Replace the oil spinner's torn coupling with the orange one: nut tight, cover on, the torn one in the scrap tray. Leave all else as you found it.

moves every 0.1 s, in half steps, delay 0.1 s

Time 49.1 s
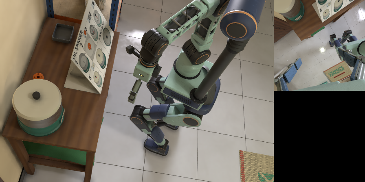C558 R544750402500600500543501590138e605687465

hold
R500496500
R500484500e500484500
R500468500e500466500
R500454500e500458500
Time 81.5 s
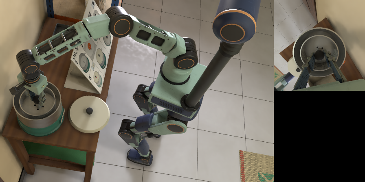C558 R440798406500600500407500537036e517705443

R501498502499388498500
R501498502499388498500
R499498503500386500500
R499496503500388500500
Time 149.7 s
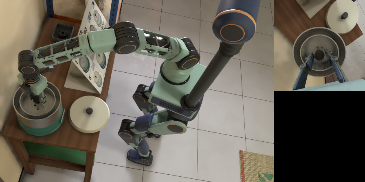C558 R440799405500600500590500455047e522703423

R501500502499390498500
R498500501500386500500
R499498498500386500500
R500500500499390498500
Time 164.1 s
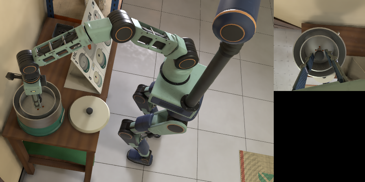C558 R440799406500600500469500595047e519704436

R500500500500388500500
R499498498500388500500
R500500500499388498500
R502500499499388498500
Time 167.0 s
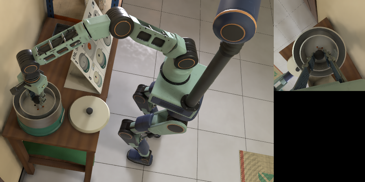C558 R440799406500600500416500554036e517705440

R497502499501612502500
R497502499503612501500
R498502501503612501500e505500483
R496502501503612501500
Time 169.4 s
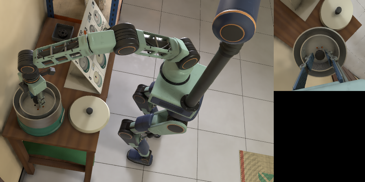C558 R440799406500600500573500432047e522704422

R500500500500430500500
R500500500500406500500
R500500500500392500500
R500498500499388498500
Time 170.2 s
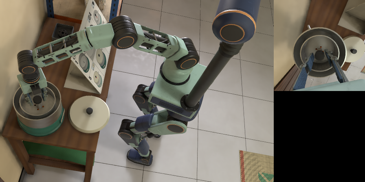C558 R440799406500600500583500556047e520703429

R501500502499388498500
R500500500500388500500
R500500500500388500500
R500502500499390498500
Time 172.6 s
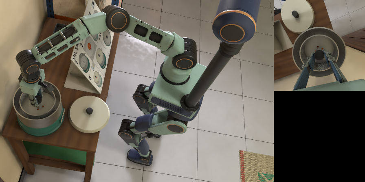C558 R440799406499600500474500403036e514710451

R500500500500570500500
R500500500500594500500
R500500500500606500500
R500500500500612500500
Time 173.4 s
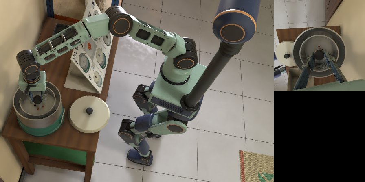C558 R440799406500600500400500503036e516706443

R498500501500612500500e503496484
R498500501500612500500
R498500501500612500500
R498500501500614500500
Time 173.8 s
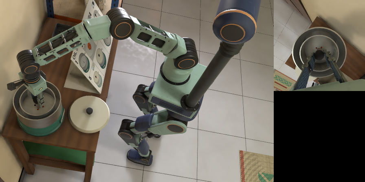C558 R440799406500600500437500578036e518704439

R498500501502612499500
R498500501502612499500
R498500501501612502500
R498500501503612501500
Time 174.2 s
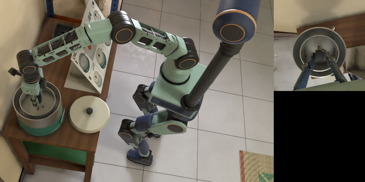C558 R440799406501600499518500598036e519704434

R498500501503612501500
R498500501503612501500
R498500501503612501500
R499500503503612501500
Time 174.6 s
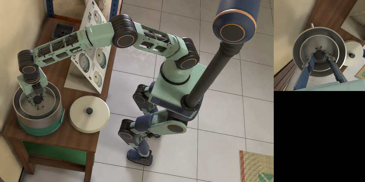C558 R440799405500600499586500550036e521703429

R499500503502612499500
R499500503502612499500
R499500503502602499500
R499500503502580499500
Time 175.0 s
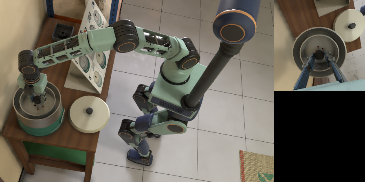C558 R440799405500600499595500468036e522703424

R498500501500554500500
R497500499501528502500
hold
hold
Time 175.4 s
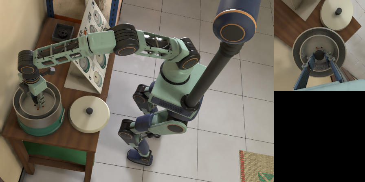C558 R440799405500600500574500433036e522704421

R498500501501518502500
R498500501501534502500
R498500501500540500500
R498500501500538500500
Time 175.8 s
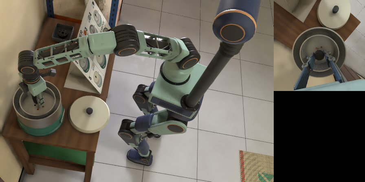C558 R440799405500600500566500425036e523704420

R498500501501524502500
hold
hold
R501500502500504500514
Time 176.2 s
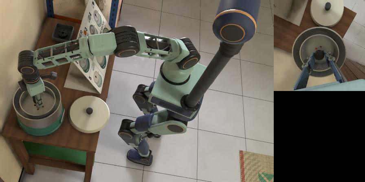C558 R440799405500600500553500415036e523704419

hold
hold
hold
R499498498
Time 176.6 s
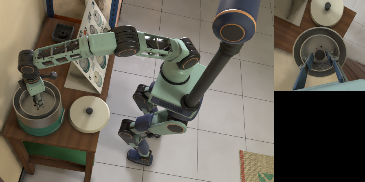C558 R440799406500600500552500415050e523704420

R500486500
R502470499
R513452500500492500500
R530444502502482499500
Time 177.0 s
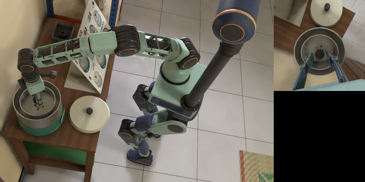C558 R440796406500600500552500414050e524703420

R562454507502466499500
R591470509499452498500
R605488512499442498500e573418531
R605502512499438498500
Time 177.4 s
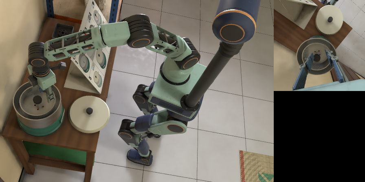C558 R453786407500600500571500430050e535688422

R602516511501436497500
R599528508501434497500
R595542508501432497500
R588556508501434497500
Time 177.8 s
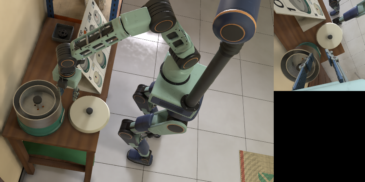C558 R476790409499600500596501472050e549675429

R576568504499438498500
R563578502499442498500
R546582502501448497500
R530580500499456498500
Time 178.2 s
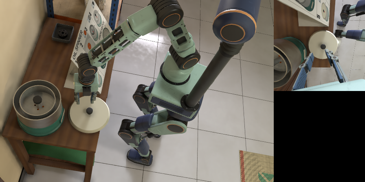C558 R493804411499600500598501520050e552673431

R515564499499470498500
R506546500500484500500
R502522499500494500500
R500506500
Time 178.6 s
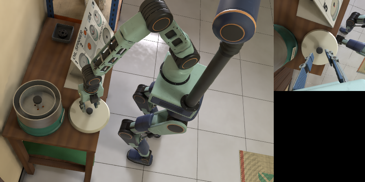C558 R497819411500600501590500543050e545678429

hold
hold
R500522504500500500494
R500542506
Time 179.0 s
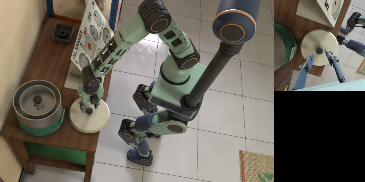C558 R497820411500600500590500544050e544679429

R500548504
R500540500
R500522500
hold
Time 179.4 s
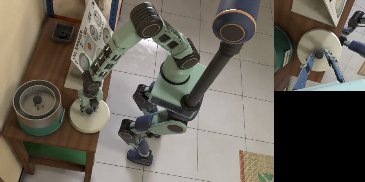C558 R497830411500600501590499544044e538684427

R500500500
R500500500498500501460
R500500500498500501460
R500500500500500500460
R502500499500500500463
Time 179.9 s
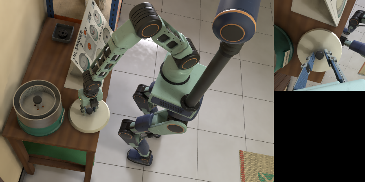C558 R497830411500600500590500544037e537684428

hold
hold
hold
hold
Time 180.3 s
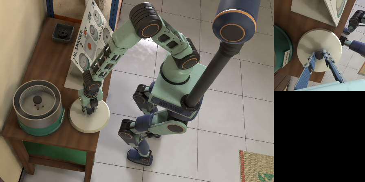C558 R497830411500600500590500544030e537684428

R500486500
R500468500
R500440500
R497418499
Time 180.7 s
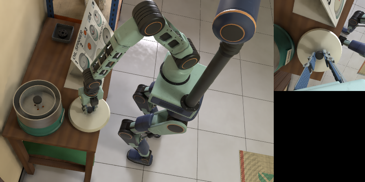C558 R497825411500600500590500544030e540682428

R497404499
R500402500
R500400500
R496400500
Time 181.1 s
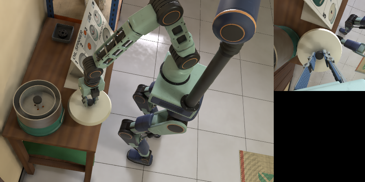C558 R497804411500600499590501544030e552672433

R482404498
R464412496
R440432492
R417452490
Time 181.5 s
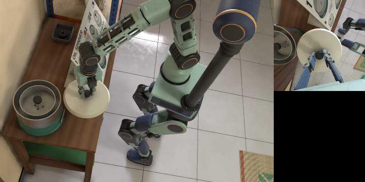C558 R491783411500600500590500544030e562667437

R405468490
R401480492
R401490492
R398496491
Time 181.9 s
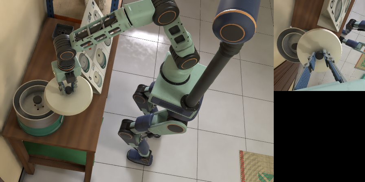C558 R471777409501600500590499544030e550674434

R399504493501500502500
R402512494
R412524494
R427532493
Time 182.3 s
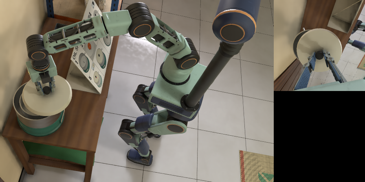C558 R449778407501600500590499544030e532688431

R454532496
R476530498
R491516499
hold
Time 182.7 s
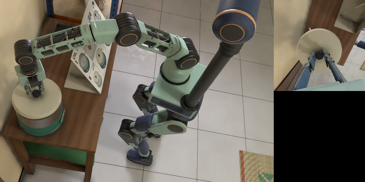C558 R440786406501600500590499544030e523699429

hold
hold
hold
R500502500
R500506500
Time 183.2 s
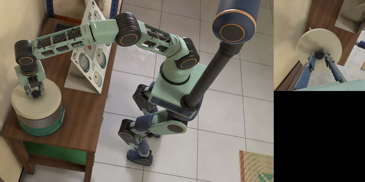C558 R440786406500600500590500544030e523699429

R500508500
R500506500
R500506500
R500508500
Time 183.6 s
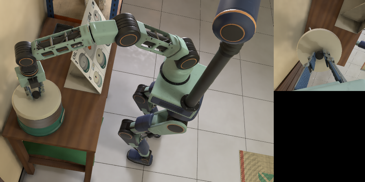C558 R440787406500600500590500544030e523700429

R500508500
R500506500
R502504499
hold
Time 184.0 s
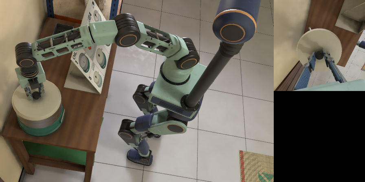C558 R440789406500600500590500544030e522700429

hold
R500500500
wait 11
R500500500500500500518
hold
hold
hold
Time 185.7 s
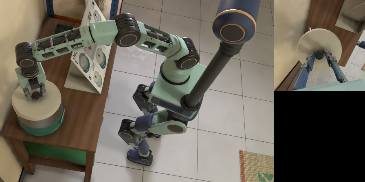C558 R440789406500600500590500544047e523700429

R500498500500500500509
R500484500
R500464500500500500517
R500446500
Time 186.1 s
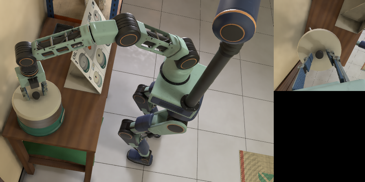C558 R440786406500600500590500544059e523700429

R500436500500500500519
R500436500
R500442500500500500511
R500456500
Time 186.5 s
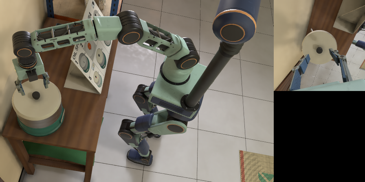C558 R440773406499600500590501544084e525697429

R500468500
R500484500
hold
hold
